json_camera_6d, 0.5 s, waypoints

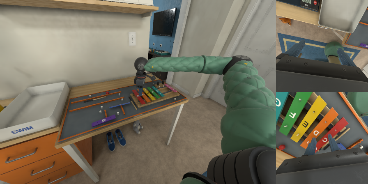R 21 3 685, 0 82 57, -19 56 -81, 40. L -657 13 254, 0 83 56, 92 -22 34, 110. Base. Head -24 34. Camera 1226, 0 -83 -56
{"right": {"position": [0.021, 0.003, 0.685], "rotation": [0.981, 0.108, -0.161, -0.194, 0.555, -0.809], "gripper": 0.040}, "left": {"position": [-0.657, 0.013, 0.254], "rotation": [-0.403, -0.513, 0.758, 0.915, -0.223, 0.335], "gripper": 0.110}, "base": [0.000, 0.000, 0.000], "head": [-0.414, 0.590]}

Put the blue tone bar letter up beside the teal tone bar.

{"right": {"position": [-0.142, 0.064, 0.633], "rotation": [0.932, -0.200, 0.302, 0.363, 0.525, -0.770], "gripper": 0.040}, "left": {"position": [-0.658, 0.013, 0.254], "rotation": [-0.403, -0.514, 0.757, 0.915, -0.223, 0.335], "gripper": 0.110}, "base": [0.000, 0.000, 0.000], "head": [-0.414, 0.590]}
